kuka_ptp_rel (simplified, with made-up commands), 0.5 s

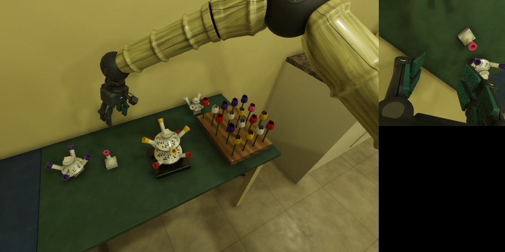R joints 125 34 22 72 -45 -45 24, 956 -462 197, 31 2 -95, 23 97 9, 66. Torso joints 639. Base. Camera 516 -38 706, 20 -66 -72, -95 -31 3

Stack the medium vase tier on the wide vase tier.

PTP_REL {A1 0.05, A2 0.03, A3 -0.03, A4 0.11, A5 0.01, A6 0.07, A7 0.03}
SET_base({forward -0.2, left 0.0, turn_left 12.26})
